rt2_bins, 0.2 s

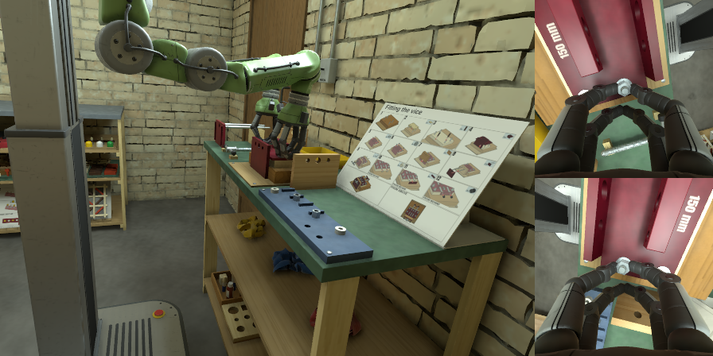R 507 -100 945, -12 6 -99, 97 23 -10, 11, tips 17 -14 147, 18 13 147, -18 5 145, -18 -5 145. L 508 95 944, -11 -7 -99, -95 30 8, 11, tips 19 13 145, 18 -13 146, -18 -5 145, -18 4 145. Base. Camera 92 -975 1153, 37 88 -29, 93 -36 8

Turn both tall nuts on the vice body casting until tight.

0 127 128 128 123 133 110 255 128 128 128 128 128 128 128 128 128 128 128 128 129 128 128 124 122 112 255 128 128 128 128 128 128 128 128 128 128 128 128 128 128 128
